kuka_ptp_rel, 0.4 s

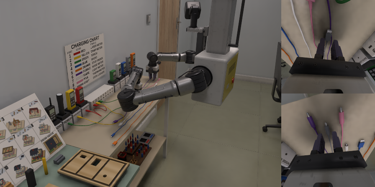R joints 72 43 -73 93 73 -99 131, 566 -265 34, 1 -9 -100, -99 -11 0, 25. L joints 69 34 -73 110 64 -98 164, 509 125 39, 19 2 -98, 98 5 19, 22. Torso joints 191. Base. Camera -366 1472 768, 47 -78 -41, -86 -52 0

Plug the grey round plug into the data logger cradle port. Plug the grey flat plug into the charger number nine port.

R: PTP_REL {A1 -1.55, A2 0.11, A3 -0.21, A4 -0.18, A5 -1.19, A6 1.80, A7 0.16}
L: PTP_REL {A1 -1.61, A2 0.17, A3 -0.77, A4 -0.75, A5 -2.35, A6 1.87, A7 -0.66}
